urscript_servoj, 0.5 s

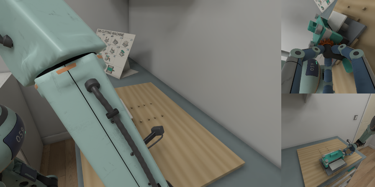R joints 47 67 77 44 104 21, 377 -190 930, -1 98 -22, -2 -22 -98, 18, tips 0 -18 146, 14 8 146, -15 9 146. Torso joints 313. Base. Camera 308 -504 1237, 37 79 -49, 91 -41 3
servoj([0.8225, 1.1616, 1.3481, 0.7658, 1.8185, 0.3652])
rq_move(222)
set_thumb([0.000, -0.018, 0.146])
set_index([0.014, 0.008, 0.146])
set_middle([-0.015, 0.009, 0.146])
set_torso([0.313])
set_base([0.000, 0.000, 0.0000])

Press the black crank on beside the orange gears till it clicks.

servoj([0.8297, 1.1710, 1.3258, 0.7612, 1.8319, 0.3713])
rq_move(248)
set_thumb([0.000, -0.008, 0.142])
set_index([0.002, 0.002, 0.140])
set_middle([-0.003, 0.001, 0.139])
set_base([0.000, 0.000, -0.0001])
